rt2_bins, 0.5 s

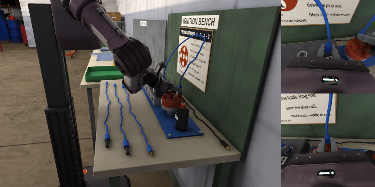R 495 -113 148, 91 14 -39, 14 -99 -1, 15. L 463 45 144, 86 -25 -44, -27 -96 1, 22. Base. Camera 147 -982 487, 16 92 -37, 98 -17 0

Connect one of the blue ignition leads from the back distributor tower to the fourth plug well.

0 128 128 126 128 128 128 255 128 128 124 128 128 128 254 128 128 128
